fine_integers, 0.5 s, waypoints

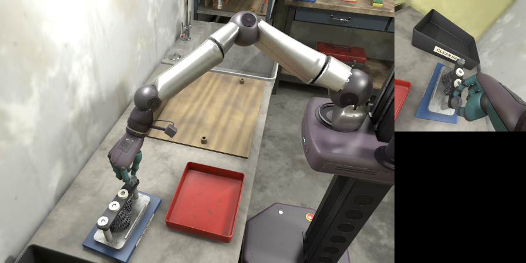R 643 294 992, 0 0 -100, 42 91 0, 7, tips 4 30 125, 27 59 125, 6 45 69, -10 42 62, -21 40 56. Base. Camera 357 810 1697, 13 -72 -68, -98 -20 1
64287,29382,99162,6743,30658,30,685,370,3004,12470,2720,5905,12516,624,4472,6940,-974,4232,6180,-2105,4049,5643,0,0,0

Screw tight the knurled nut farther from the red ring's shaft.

64289,29407,99119,6753,30652,36,1283,220,2562,12416,2877,6406,12496,624,4469,6865,-978,4229,6189,-2106,4055,5600,1,0,-2
